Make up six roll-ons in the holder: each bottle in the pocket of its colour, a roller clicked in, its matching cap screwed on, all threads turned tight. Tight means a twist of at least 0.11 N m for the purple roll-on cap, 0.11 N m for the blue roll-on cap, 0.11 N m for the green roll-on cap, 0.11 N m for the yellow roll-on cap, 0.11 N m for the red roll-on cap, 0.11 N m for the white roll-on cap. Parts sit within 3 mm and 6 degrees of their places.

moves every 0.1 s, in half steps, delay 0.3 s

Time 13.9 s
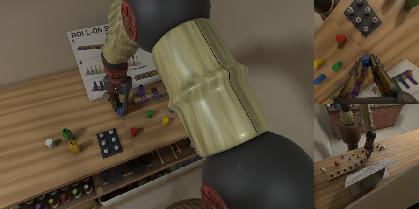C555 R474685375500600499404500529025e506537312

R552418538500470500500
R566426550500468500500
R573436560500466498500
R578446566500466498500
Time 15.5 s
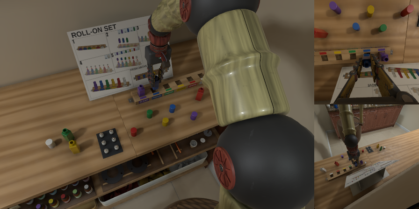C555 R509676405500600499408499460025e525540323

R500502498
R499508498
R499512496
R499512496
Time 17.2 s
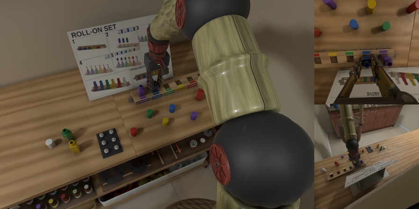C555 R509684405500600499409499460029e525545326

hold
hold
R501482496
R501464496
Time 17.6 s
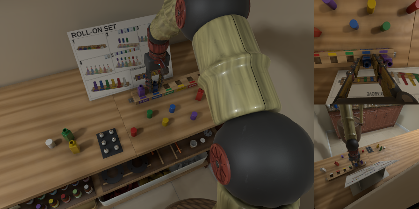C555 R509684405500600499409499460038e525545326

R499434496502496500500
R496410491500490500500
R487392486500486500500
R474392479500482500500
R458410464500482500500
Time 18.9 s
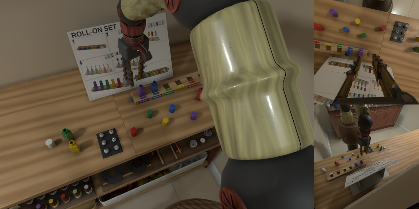C555 R486655388501600500422500438038e517525306

R411514430500482502500
R411514428498482501500
R409512429500482502500
R411512430500480502500
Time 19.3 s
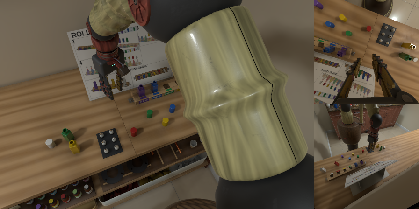C555 R467658374501600500431500428038e508524300

R411514430500480502500
R411516430500482502500
R413520430500482502500
R427526440500484502500
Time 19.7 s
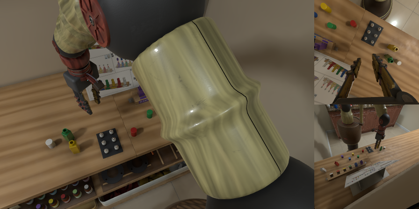C555 R448662360501600500441500419038e499526295

R444534455500486502500
R468534473500490502500
R488526489
R501512496500498502500
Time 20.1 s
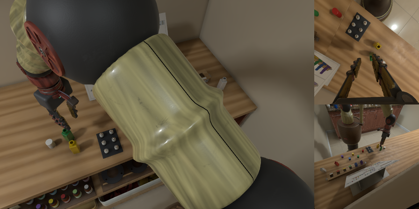C555 R430667346501600500452500412038e489529290

hold
hold
hold
R500510500500498500500
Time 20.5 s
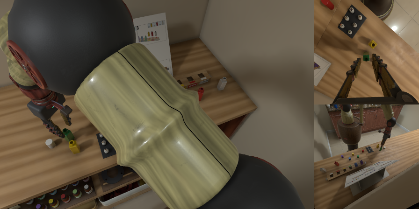C555 R426673343501600500456500410038e485532291

R498524501
R500540502
R500544500
R502538499
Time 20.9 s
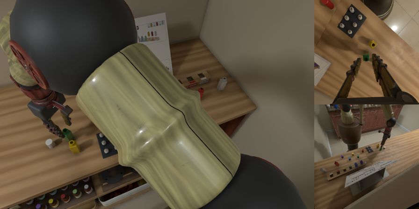C555 R426673343500600500457500410038e485533291

R501526496500500502477
R501514496
R503506497
R502500499502500500500
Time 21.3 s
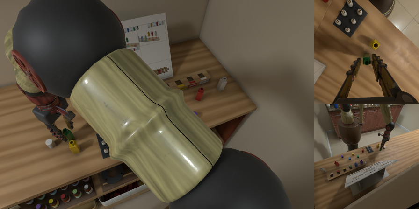C555 R426683344501600499457499410038e481538294

hold
hold
hold
hold
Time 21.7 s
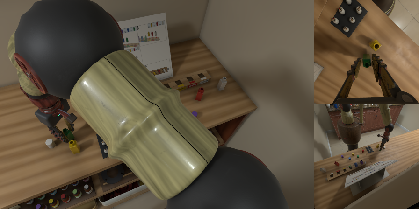C555 R426685344500600499457499410037e481540295

hold
R506484500
R515470506500504500500
R539456525500508500500
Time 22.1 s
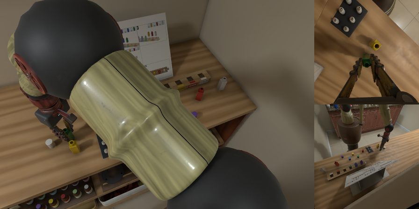C555 R426685344500600499457499410025e481540295

R566452542500514500500
R583454554500516500500
R590458560500518498500
R591460563500518498500
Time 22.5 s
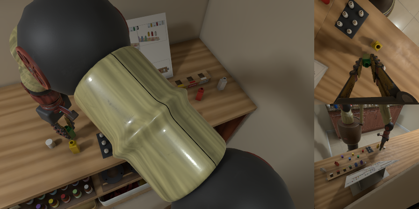C555 R429681346500600499455499411025e484536295

R592462561500518498500
R594462561500518498500
R594464561500518498500
R593464563500518498500
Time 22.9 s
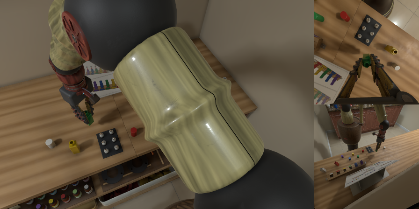C555 R447672359499600499444499417025e496531298

R595466564500518498500
R595466564500518498500
R595468564500518498500
R595472564502518499500
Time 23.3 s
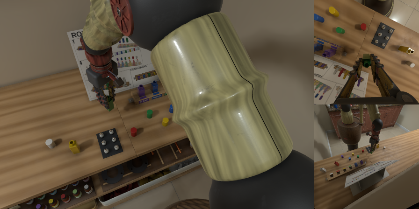C555 R466666372499600499434499425025e507527302

R595476564502518499500
R595480564500518498500
R597486564500518498500
R597496564500518498500
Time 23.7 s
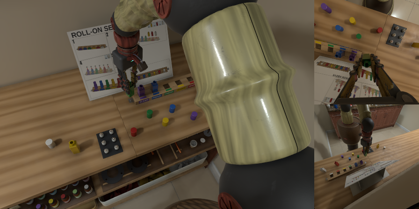C555 R486660385499600499425499434025e516526307

R597508564502518499500
R590528560502518499500
R579548553502516499500
R557568535502516499500
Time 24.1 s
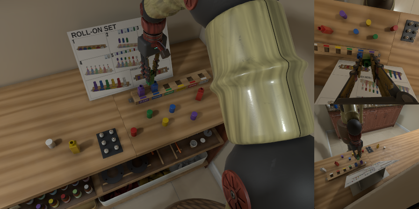C555 R506658399500600498417499445025e525529314

R534572519502514499500
R513558505502510499500
R504534499
R501512496502502500500
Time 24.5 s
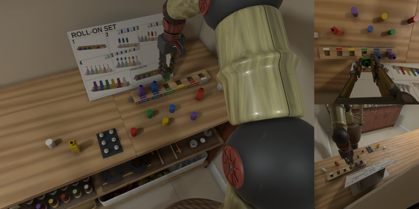C555 R522667410500600498411499455025e532538324

R501502496
hold
hold
R499502498
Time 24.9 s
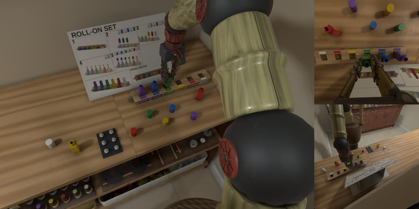C555 R524676411500600499409500459025e533543327

R497508497
R497512495
R501512496
R503514497
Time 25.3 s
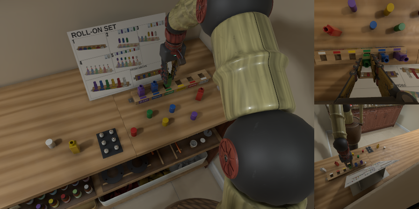C555 R524677412500600499409500460025e533544327

R503518497
R500516498
R500510498
hold
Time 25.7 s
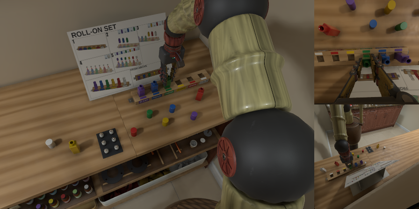C555 R524681411500600499409500460025e532545328

R501500496
hold
hold
R501500496500500500513
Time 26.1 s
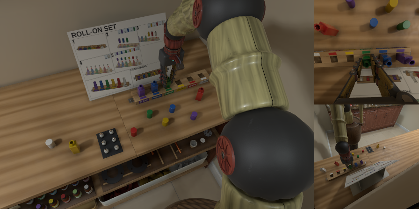C555 R523683411500600499409500459025e532547329

hold
hold
hold
hold
hold
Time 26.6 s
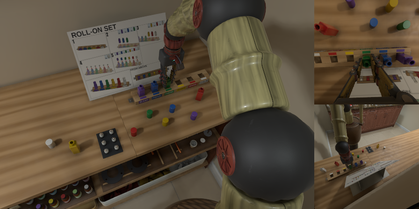C555 R523683411500600499409500460027e532547329

hold
hold
hold
R500482498
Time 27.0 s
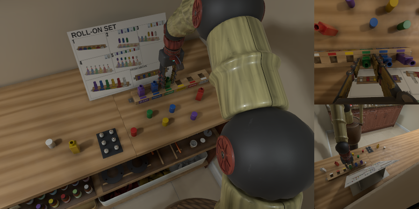C555 R523684411500600499409500459038e532547329

R500462498
R499430496500502500500
R494408490
R484392481
R473392470
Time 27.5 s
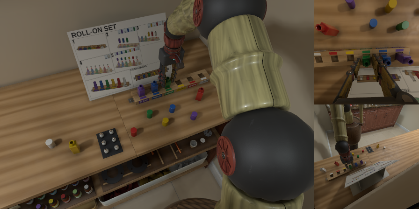C555 R523681412500600499409500459038e532545328

R454410455
R437436440498502500500
R424472427
R417496423
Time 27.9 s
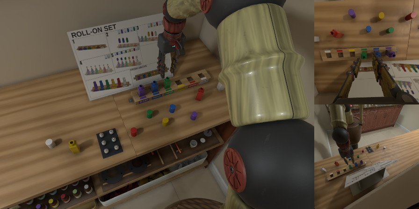C555 R520661408500600500408500460038e531534320

R414512418498502501500
R415512420
R416512418500502502500
R416510418
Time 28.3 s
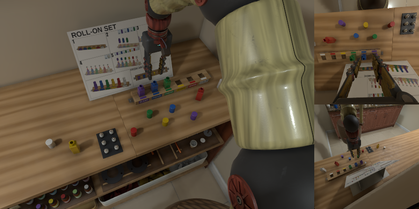C555 R505654395501600500408500461038e525525309

R416512418500502502500
R415512420
R416512418498502501500
R416512418
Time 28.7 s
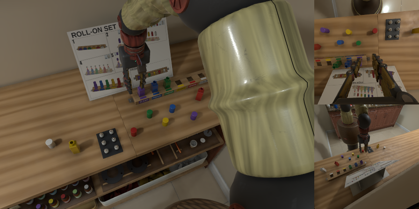C555 R487657379501600500407500462038e518522301

R415512420
R415512420500502502500
R415510420
R416512418
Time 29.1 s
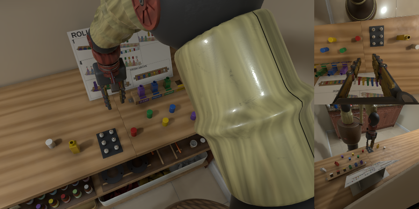C555 R472660365501600500407500464038e510521294

R418514419
R419518421498502501500
R429524432
R444532446
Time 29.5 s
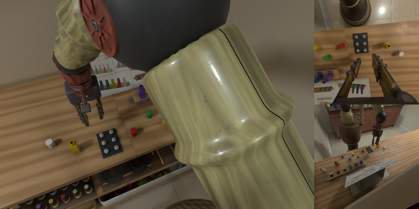C555 R451663347501600500406501465038e501521288

R467534469
R487526486
R500512498
hold
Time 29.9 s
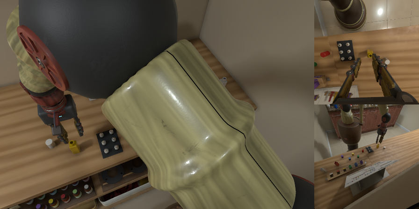C555 R437669333501600499406501465038e492525284

R502496499
hold
hold
hold
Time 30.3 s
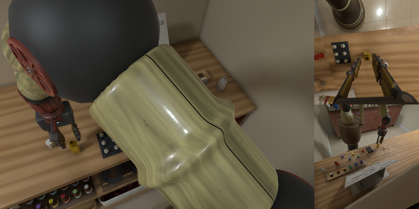C555 R435673332500600499406500465038e490527285

R500510498500504500500
R499524498
R499540496500504500500
R500544498
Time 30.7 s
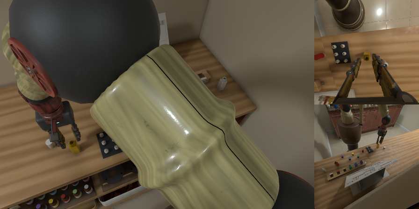C555 R435673332500600499406500465038e490527285

R502538499
R502526499502500500477
R501514496
R501506496
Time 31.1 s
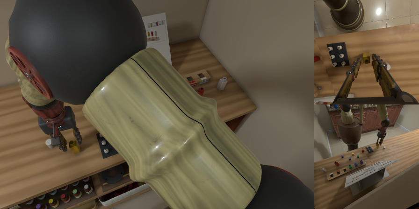C555 R434679332500600499405500468038e487531287

hold
hold
hold
hold
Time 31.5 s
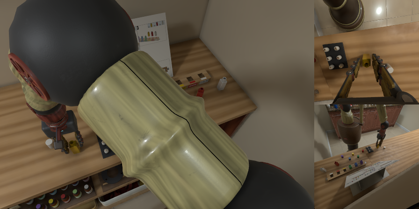C555 R434685332500600499405500468038e485534289

hold
hold
R506486500
R513474505
